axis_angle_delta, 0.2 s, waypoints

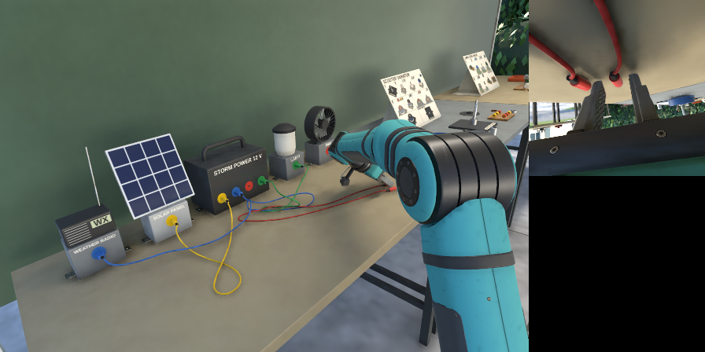R 430 -822 21, -44 -59 -68, 80 -60 0, 30. Camera 216 217 500, 52 -76 -39, -84 -53 -9

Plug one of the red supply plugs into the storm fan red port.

position: -0.1 -0.1 -0.5; rotation: -0.08 -0.71 0.70 0.1
